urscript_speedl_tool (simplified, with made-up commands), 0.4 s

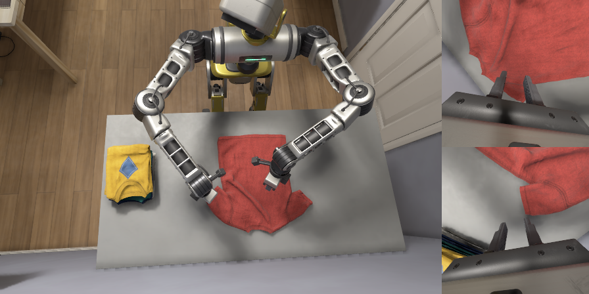R -33 990 90, 0 100 0, 77 0 -63, 36. L 232 969 118, 1 97 -26, 55 21 81, 36. Base. Camera 1902, 4 96 26, 100 -4 0

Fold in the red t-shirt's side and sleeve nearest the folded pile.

right: speedl(in_tool([0.014, -0.005, 0.003, 0.00, 0.00, 0.02]), a=5)
right: rq_move(172)
left: speedl(in_tool([0.100, 0.081, -0.031, -0.10, 0.16, 0.52]), a=5)
left: rq_move(171)
set_base([0.000, 0.000, 0.000])
